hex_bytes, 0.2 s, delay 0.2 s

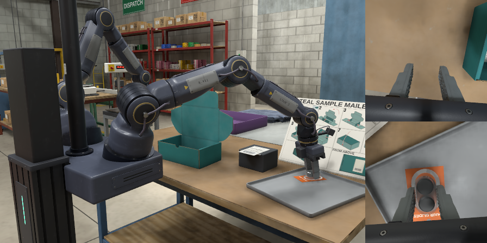R 475 421 1107, 20 98 4, 21 0 -98, 31. L -178 296 1494, 7 99 8, 75 0 -66, 38. Base. Camera 443, 0 19 98, 100 2 0

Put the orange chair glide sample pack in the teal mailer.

7F07FB630800800800FFF801804800800800800A77800800800
